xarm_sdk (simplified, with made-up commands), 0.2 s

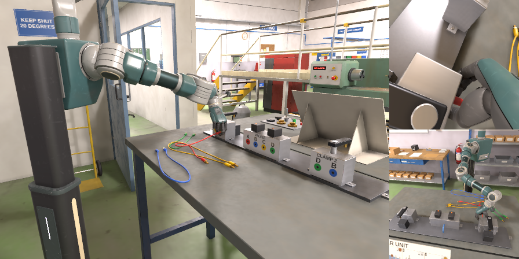R 600 -403 55, 28 14 -95, -68 -67 -30, 17, tips 12 30 124, 24 61 124, 6 63 125, -10 43 56, -22 42 51. Base. Camera -663 -704 415, 91 32 -26, 33 -95 -2
arm.set_servo_cartesian([600.5, -403.1, 55.5, -162.5, -5.0, -47.2])
arm.set_gripper_position(148)
arm.move_thumb(11.8, 30.2, 123.7)
arm.move_index(23.7, 60.6, 124.4)
arm.move_middle(6.4, 63.4, 124.9)
arm.move_ring(-9.9, 43.1, 56.1)
arm.move_little(-21.7, 41.6, 51.3)
base.move(0.0, 0.0, 0.0)

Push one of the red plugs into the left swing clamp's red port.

arm.set_servo_cartesian([595.2, -398.0, 53.4, -162.3, -7.9, -49.3])
arm.set_gripper_position(204)
arm.move_thumb(13.8, 28.4, 123.7)
arm.move_index(23.7, 67.6, 124.4)
arm.move_middle(6.4, 65.7, 125.4)
arm.move_ring(-9.9, 42.1, 60.2)
arm.move_little(-21.7, 40.6, 54.3)
base.move(-0.1, 0.0, 0.0)
